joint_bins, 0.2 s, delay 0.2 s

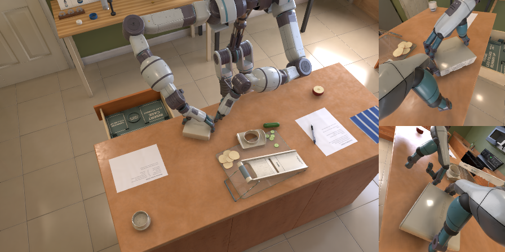R joints 65 100 -84 112 121 -35 -61, 423 -532 216, -1 0 -100, 67 75 0, 119, tips 20 -30 143, 31 142 146, 6 142 148. L joints 61 -2 -77 99 48 -77 53, 387 -383 216, -43 -10 -90, -66 71 24, 60, tips 21 -3 154, 19 -112 155, 8 -54 93. Torso joints 550. Base. Camera 1433 -999 1681, -56 23 -79, 43 90 -5

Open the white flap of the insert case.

128 128 128 128 128 128 128 255 129 127 127 127 127 128 128 127 129 132 131 123 132 130 131 133 131 128 128 128 129 127 128 128 128 128 128 128 128 128
